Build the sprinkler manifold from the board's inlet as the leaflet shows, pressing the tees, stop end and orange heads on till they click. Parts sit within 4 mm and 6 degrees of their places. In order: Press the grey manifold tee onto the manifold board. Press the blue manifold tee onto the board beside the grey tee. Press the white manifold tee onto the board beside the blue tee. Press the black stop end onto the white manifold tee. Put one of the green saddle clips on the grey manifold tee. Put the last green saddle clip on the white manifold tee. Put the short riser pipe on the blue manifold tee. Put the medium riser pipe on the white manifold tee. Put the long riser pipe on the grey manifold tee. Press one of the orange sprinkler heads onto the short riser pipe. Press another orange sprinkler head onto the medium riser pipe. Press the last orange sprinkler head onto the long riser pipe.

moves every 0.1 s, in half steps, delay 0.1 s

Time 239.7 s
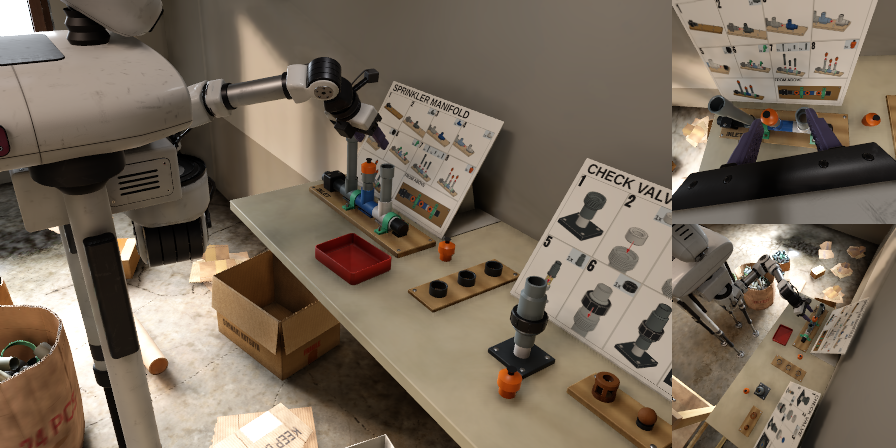C528 R527611554548573549573498431059e414592538

R561516416500510500500
R561526416500510500500
R561534418500510500500
R559542422500512500500
R555550429500510500500
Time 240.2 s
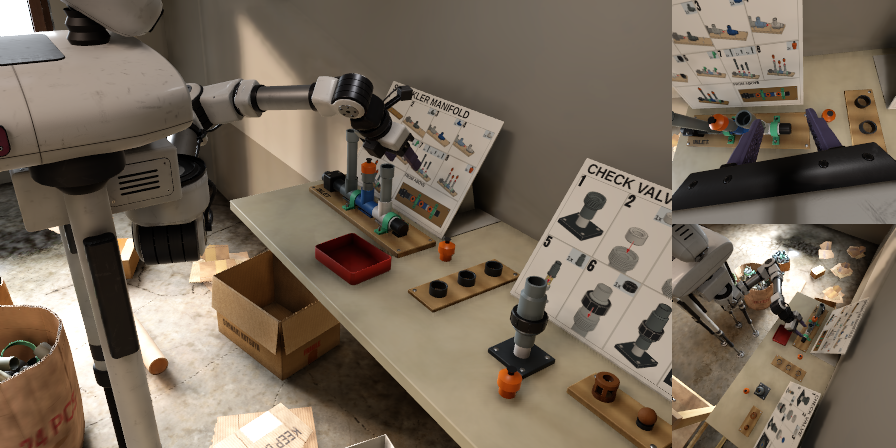C528 R543617532552573545566499425059e432590540

R552558436500508500500
R544566450500508500500
R538570467498506499500
R530572482498504499500
R524570492
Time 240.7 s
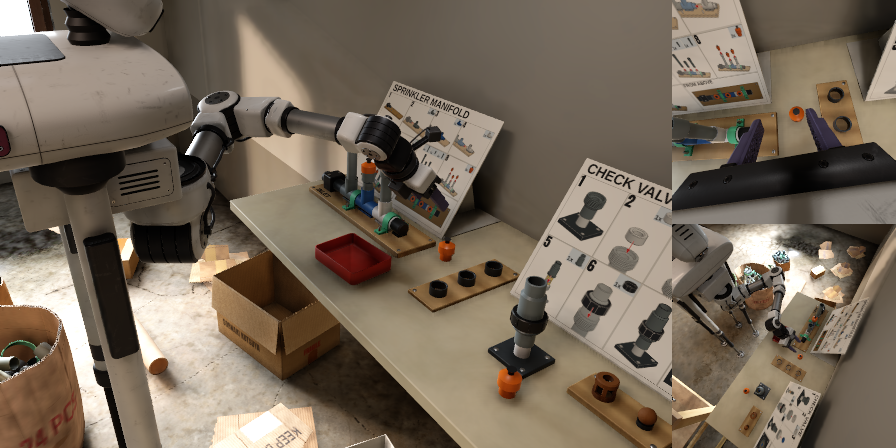C528 R556636519555573540561498420059e446596541

R520568499500502500500
R516562502
R511550504
R507536505
R503520503
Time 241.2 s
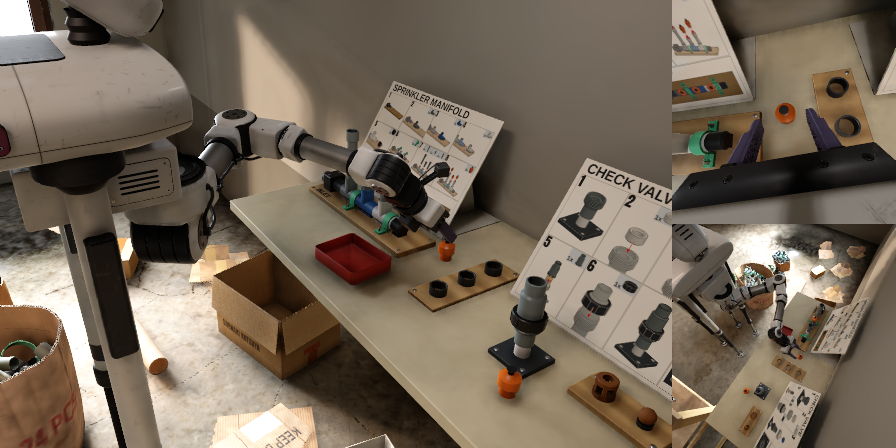C528 R560650519556573540560498420059e450604542

R502508501
hold
hold
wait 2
R509514505
R518528513
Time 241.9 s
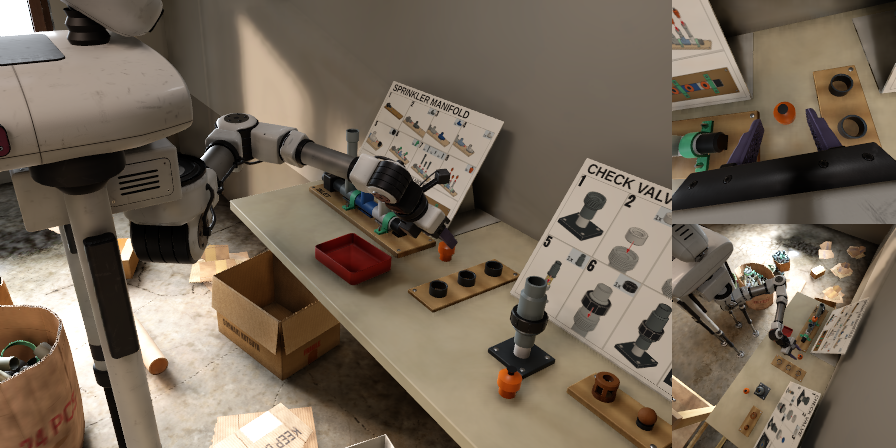C528 R561652520556573540560498420059e450606542

R522536515
R520532514e513512499
R515524510
R510514508
R503508503
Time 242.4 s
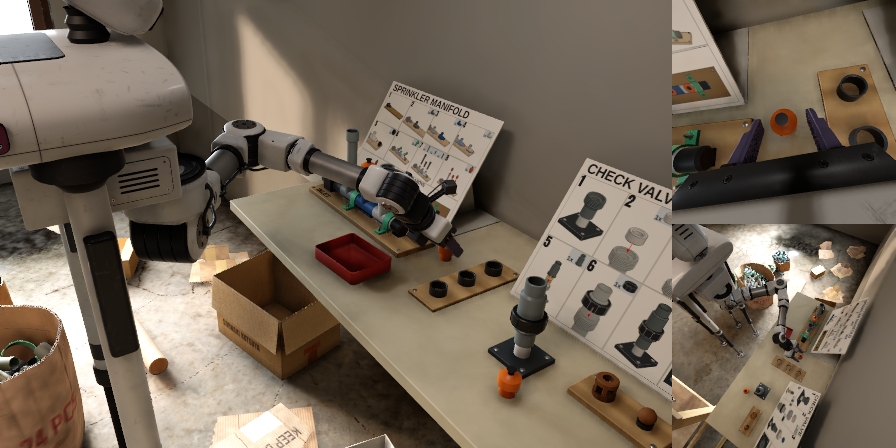C528 R565659523556573540560498420059e453609542

hold
R500500500
R500500500499500502460
R500500500499500502460
R500498500502500501460
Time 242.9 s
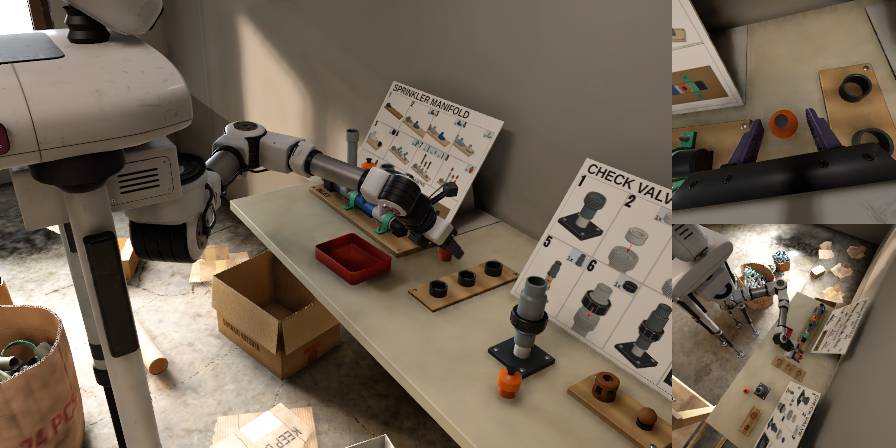C528 R566660523555573540560498420050e453609542

R500500500502500501460
R500500500500500500460
R500500500500500500490
R500500500500500500490
R500500500500500500490
hold
